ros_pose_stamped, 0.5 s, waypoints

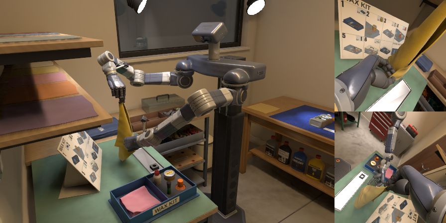R 540 -148 1197, 0 0 -100, -5 100 0, 0, tips 15 44 125, 27 48 125, 5 49 125, -10 43 56, -22 41 51. L 517 -102 970, -40 -77 -50, -91 40 12, 5, tips 15 -35 124, 24 -56 125, 6 -54 125, -10 -40 66, -21 -39 60. Base. Camera 955 988 1576, -49 -80 -35, -85 53 -3
right_pose: {position: {x: 0.5403, y: -0.1481, z: 1.1973}, orientation: {x: 0.025, y: -1.000, z: 0.002, w: 0.002}}
right_gripper: {position: 0.0000}
right_thumb: {thumb_x: 0.0151, thumb_y: 0.0445, thumb_z: 0.1252}
right_index: {index_x: 0.0267, index_y: 0.0479, index_z: 0.1249}
right_middle: {middle_x: 0.0049, middle_y: 0.0493, middle_z: 0.1255}
right_ring: {ring_x: -0.0104, ring_y: 0.0428, ring_z: 0.0559}
right_little: {little_x: -0.0219, little_y: 0.0415, little_z: 0.0511}
left_pose: {position: {x: 0.5167, y: -0.1015, z: 0.9704}, orientation: {x: 0.500, y: -0.708, z: 0.229, w: 0.444}}
left_gripper: {position: 0.0048}
left_thumb: {thumb_x: 0.0148, thumb_y: -0.0351, thumb_z: 0.1240}
left_index: {index_x: 0.0239, index_y: -0.0563, index_z: 0.1252}
left_middle: {middle_x: 0.0064, middle_y: -0.0535, middle_z: 0.1254}
left_ring: {ring_x: -0.0099, ring_y: -0.0402, ring_z: 0.0659}
left_little: {little_x: -0.0212, little_y: -0.0392, little_z: 0.0597}
base: {forward: 0.0000, left: 0.0000, turn_left: 0.000}

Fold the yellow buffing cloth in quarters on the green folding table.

right_pose: {position: {x: 0.5403, y: -0.1480, z: 1.1974}, orientation: {x: 0.026, y: -1.000, z: 0.002, w: 0.002}}
right_thumb: {thumb_x: 0.0183, thumb_y: 0.0742, thumb_z: 0.1124}
right_index: {index_x: 0.0191, index_y: 0.0350, index_z: 0.1193}
right_middle: {middle_x: 0.0050, middle_y: 0.0362, middle_z: 0.1181}
right_ring: {ring_x: -0.0102, ring_y: 0.0425, ring_z: 0.0559}
right_little: {little_x: -0.0212, little_y: 0.0407, little_z: 0.0514}
left_pose: {position: {x: 0.5168, y: -0.1014, z: 0.9705}, orientation: {x: 0.500, y: -0.708, z: 0.229, w: 0.444}}
left_gripper: {position: 0.0000}
left_thumb: {thumb_x: 0.0150, thumb_y: -0.0423, thumb_z: 0.1245}
left_index: {index_x: 0.0241, index_y: -0.0475, index_z: 0.1250}
left_middle: {middle_x: 0.0064, middle_y: -0.0471, middle_z: 0.1255}
left_ring: {ring_x: -0.0099, ring_y: -0.0401, ring_z: 0.0651}
left_little: {little_x: -0.0210, little_y: -0.0392, little_z: 0.0599}
base: {forward: 0.0000, left: 0.0001, turn_left: 0.000}
